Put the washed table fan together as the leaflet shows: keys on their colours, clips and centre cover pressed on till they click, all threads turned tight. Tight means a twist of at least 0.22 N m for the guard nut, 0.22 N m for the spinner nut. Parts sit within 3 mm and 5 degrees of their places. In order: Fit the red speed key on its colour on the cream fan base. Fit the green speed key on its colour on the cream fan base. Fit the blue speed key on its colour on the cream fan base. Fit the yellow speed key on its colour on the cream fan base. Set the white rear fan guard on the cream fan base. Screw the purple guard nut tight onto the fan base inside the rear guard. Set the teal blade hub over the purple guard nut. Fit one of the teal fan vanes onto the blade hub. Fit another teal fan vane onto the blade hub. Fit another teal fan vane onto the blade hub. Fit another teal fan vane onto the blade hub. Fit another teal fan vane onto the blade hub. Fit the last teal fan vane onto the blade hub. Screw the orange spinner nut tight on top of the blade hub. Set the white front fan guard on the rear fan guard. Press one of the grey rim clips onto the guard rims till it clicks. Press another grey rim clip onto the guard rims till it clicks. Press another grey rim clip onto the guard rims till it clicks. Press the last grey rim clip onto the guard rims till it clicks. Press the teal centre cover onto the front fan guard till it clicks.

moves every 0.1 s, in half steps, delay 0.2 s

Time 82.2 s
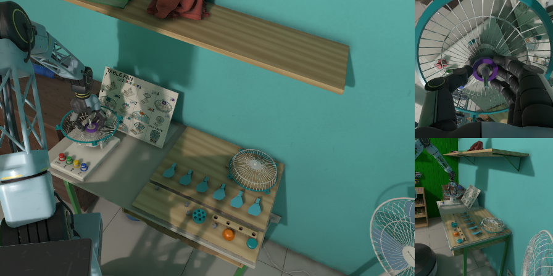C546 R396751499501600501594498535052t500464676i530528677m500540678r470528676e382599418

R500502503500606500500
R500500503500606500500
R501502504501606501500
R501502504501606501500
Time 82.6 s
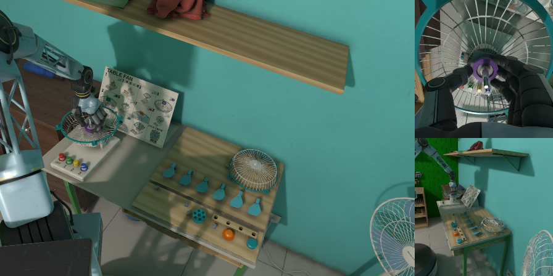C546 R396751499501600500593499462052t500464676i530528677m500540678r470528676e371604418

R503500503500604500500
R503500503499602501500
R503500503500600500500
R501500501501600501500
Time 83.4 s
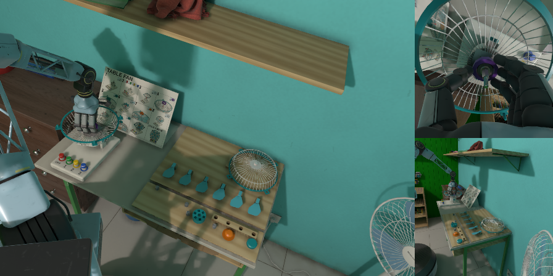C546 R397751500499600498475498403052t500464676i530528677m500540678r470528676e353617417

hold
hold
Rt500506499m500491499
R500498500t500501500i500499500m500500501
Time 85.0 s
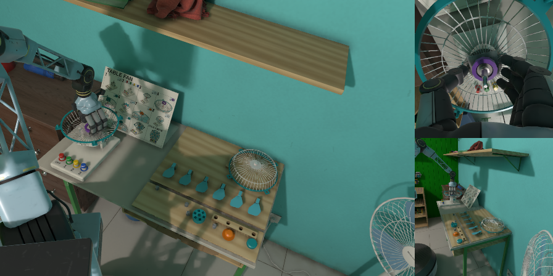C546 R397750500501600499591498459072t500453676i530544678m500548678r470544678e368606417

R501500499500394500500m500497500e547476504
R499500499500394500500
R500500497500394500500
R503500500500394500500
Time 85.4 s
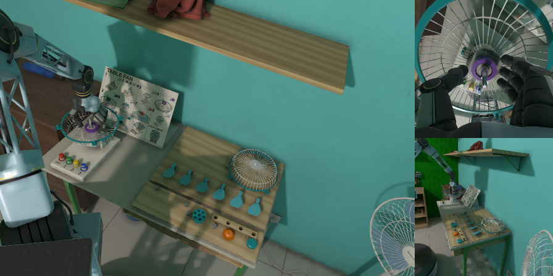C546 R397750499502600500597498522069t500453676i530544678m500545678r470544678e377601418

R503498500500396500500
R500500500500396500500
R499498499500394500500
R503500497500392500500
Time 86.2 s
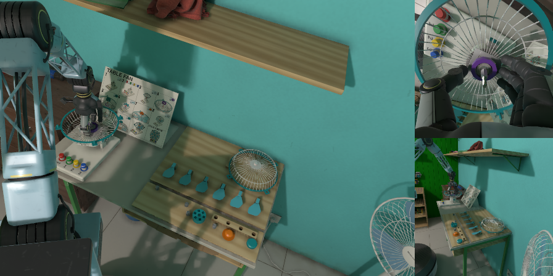C546 R397750499500600502474498596069t500453676i530544678m500545678r470544678e401595421

R501500501500388500500
R501500501500388500500
R501500501500390500500e554510511
R500500500499390499500
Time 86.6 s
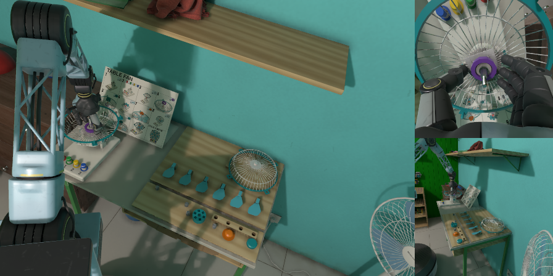C546 R397751499499600501413498549069t500453676i530544678m500545678r470544678e414595422

R500500500499388499500
R501500501500388500500
R501502501500390500500
R500500500500392500500
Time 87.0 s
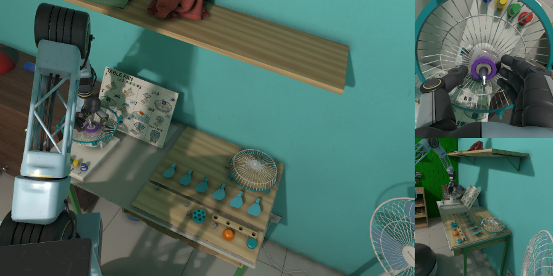C546 R397751499499600500401499483069t500453676i530544678m500545678r470544678e424598424

R499500501500392500500
R500500500500394500500
R500502500500394500500
R497500500500394500500
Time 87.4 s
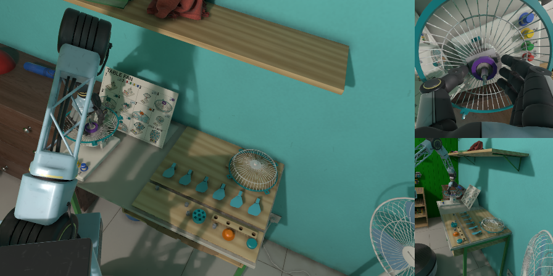C546 R398751499499600499448499414069t500453676i530544678m500545678r470544678e435601426

R497500500500394500500
R500500500500396500500t500503500i500497500m500497500r500497500
R500500500500396500500i500498500m500498500r500498500
R500502500500414500500i500497500m500498500r500497500
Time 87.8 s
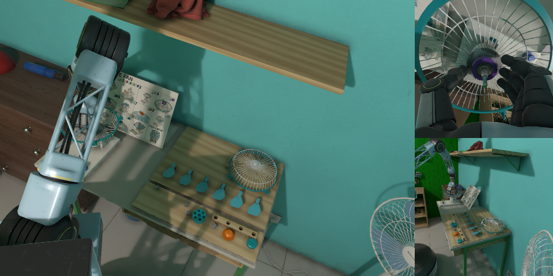C546 R397751500500600498511498401068t500453676i530544678m500545678r470544678e445606428

R499502499500452500500t500505500i500495500m500495500r500495500
Rt500508500i500492500m500492500r500492500e516512504
R497500500500502500500t500510500i500490500m500489500r500490500e517512503
R501502501500524500500t500512500i500489500m500500499r500489500e507506501
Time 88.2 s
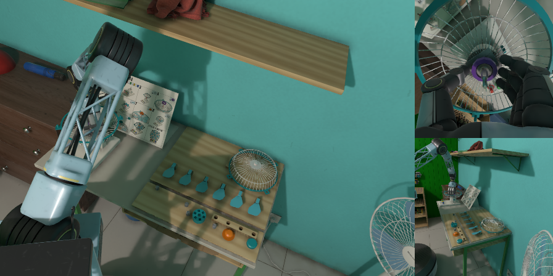C546 R397751499501600498549498413059t500458676i530539678m500541678r470539678e451609429

R500502503500558500500t500502499i500500499m500498499r500500499
R500500503500588500500t500505498i500501499m500495499r500501499
R503500500500604500500t500508497i500500499m500490499r500501499
R503500500500606500500m500491499
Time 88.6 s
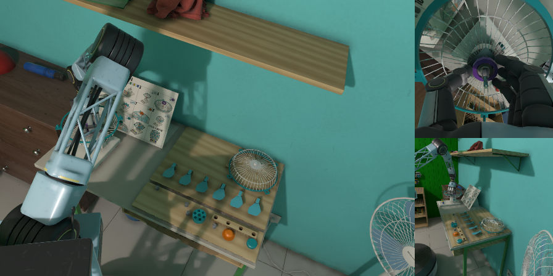C546 R397751500501600498516498401055t500463676i530533678m500541678r470533678e448608428

R503500500500606500500t500510498i500496500m500489499r500496500
R501500499500606500500m500489498
R501500499500606500500t500510498i500497499m500488498r500496499
R501500499500606500500t500510498i500497499m500487498
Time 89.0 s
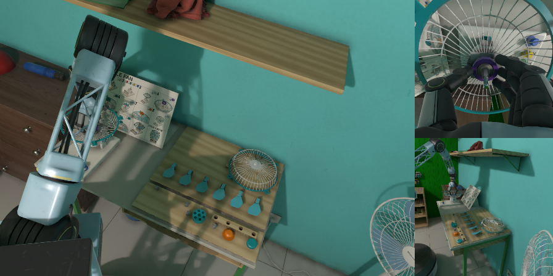C546 R398751500499600499437498422053t500464675i530530677m500540678r470530677e439603427

R500500497500606500500r500498500
R500500497500606500500t500511498i500498500
R500500497500608500500
R499500499500610500500
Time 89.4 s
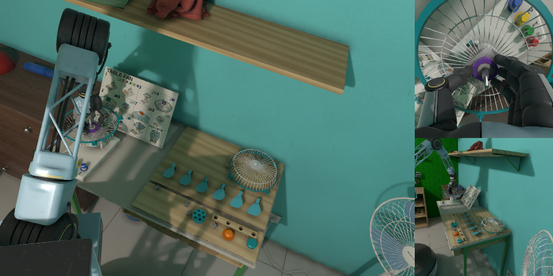C546 R398751499498600499403498477053t500464675i530528677m500540678r470528677e429599425

R497500497501612501500
R497500497501612501500
R496500499500612500500
R496500499499610501500
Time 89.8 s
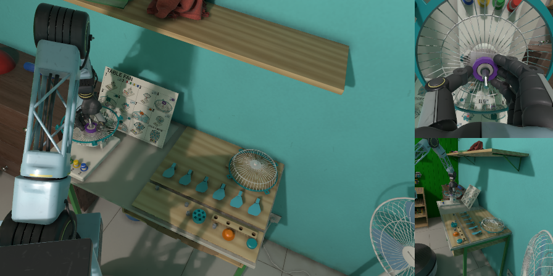C546 R398751499498600501420498560053t500464676i530528677m500540679r470528677e418596423

R496500501500610500500
R497500500500612500500
R496502501500612500500
R496502501501612501500
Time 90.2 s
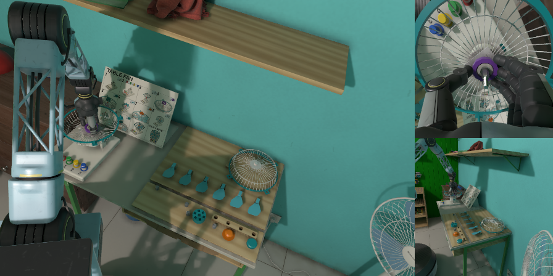C546 R397751498500600501486499599052t500464676i530528677m500540679r470528677e406596421

R497500503500610500500
R497500503500610500500
R497502503500610500500
R497502503500608500500
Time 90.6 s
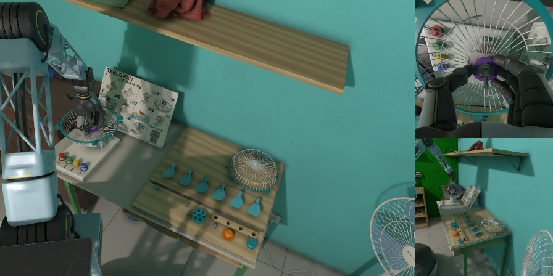C546 R397751499500600501551499586053t500464676i530528677m500540679r470528677e394597420

R499502504500606500500
R499502504500606500500
R499500504500606500500
R500502506500606500500
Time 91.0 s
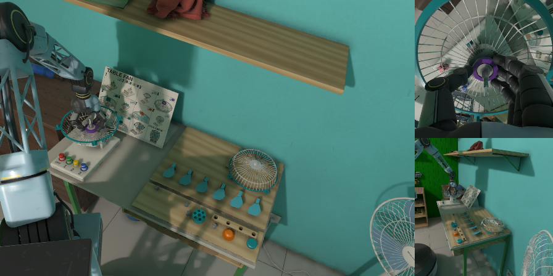C546 R396751499501600501596499527052t500464676i530528677m500540679r470528677e382600419

R501502504500606500500
R501502504500606500500
R503502503499606499500
R503502503499604499500
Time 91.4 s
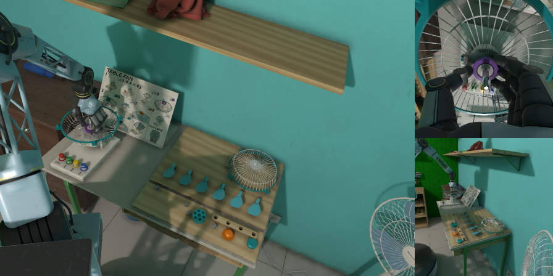C546 R396751500501600500584499446052t500465676i530528677m500541679r470528677e371604418

R503502503500602500500
R504502501500600500500m500486498
R503502500499600501500e452534498
R503502500500602500500e448540496
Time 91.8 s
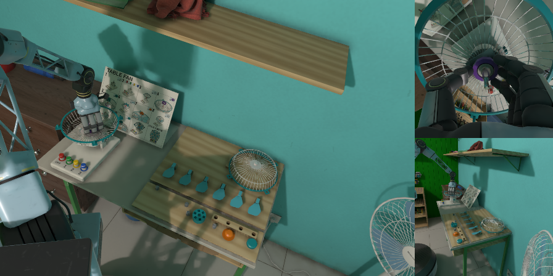C546 R397752500500600499528499404052t500465676i530528677m500541679r470528677e362610418

R503502500500598500500
R501502499500568500500
R501500499500532500500
hold
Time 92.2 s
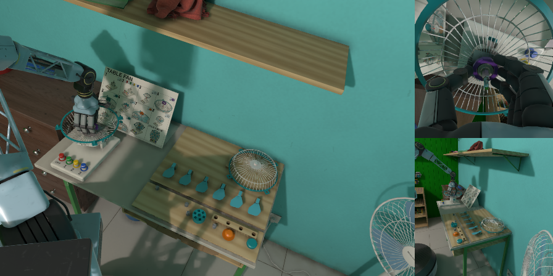C546 R397752500499600499474498404052t500465676i530528677m500541679r470528677e354617417

hold
Rt500509498m500488498
R500498500t500504499i500499500m500495499
R500496497t500499500i500501500m500501500r500501500
R499496496499492501500
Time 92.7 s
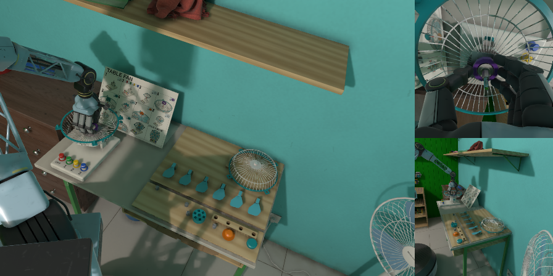C546 R397752500499600499470498404053t500464676i530528677m500541679r470528677e353617417

R499496496499460501500m500501500r500502500e511490500
R500498497500426500500t500500499i500502500m500501500
R499500499500404500500t500499500i500503500m500503500r500503500
R497498497500398500500t500495500i500508500m500506500r500508500
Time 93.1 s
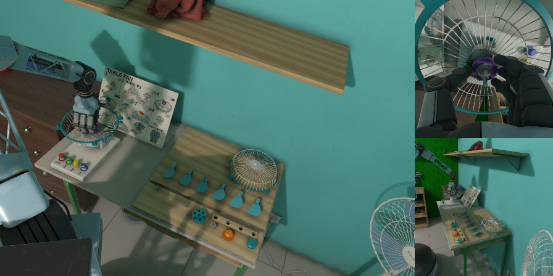C546 R397751500499600498495498400057t500462676i530529677m500542679r470530677e356615417

R499500499500396500500t500491500i500513501m500508500r500513501
R499500499500396500500t500490500i500512501r500512501
R499500499500398500500t500494500m500502500
R500498500500398500500t500499500i500504500m500499499
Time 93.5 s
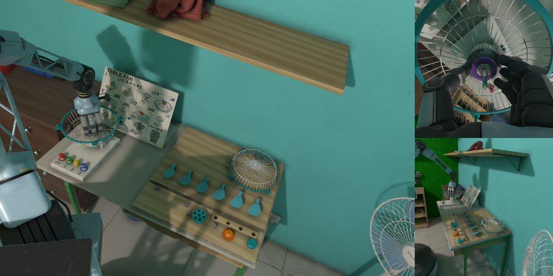C546 R397751499501600498563498422071t500454676i530540678m500549679r470541678e364608417

R499500499500398500500m500498499
R501500499501396501500m500497500e547476504
R501500499501394501500
R501498499500392500500m500497500
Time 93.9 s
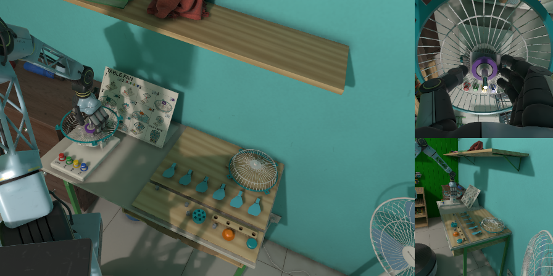C546 R397751499501600499599499483071t500453676i530544678m500547678r470544678e374603418

R499498499500392500500
R500500500500392500500
R501500499500394500500
R501500499500394500500
